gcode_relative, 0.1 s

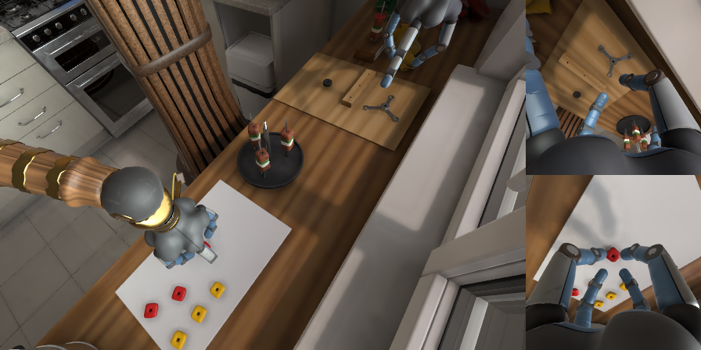R 638 -361 58, 0 0 -100, 99 15 0, 42, tips 0 -31 179, 31 0 178, 0 30 179, -30 0 179. L 675 366 199, 0 0 -100, 98 20 0, 36, tips 0 28 179, 146 0 157, 0 -28 179, -146 0 157. Camera 904 -294 637, -44 26 -86, 66 74 -11

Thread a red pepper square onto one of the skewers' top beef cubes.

T1 G91 G1 X0.1 Y-0.1 Z-7.5 A0.0 B0.0 C0.0 S41.1
T2 G91 G1 X0.0 Y0.0 Z0.0 A0.0 B0.0 C0.0 S35.9
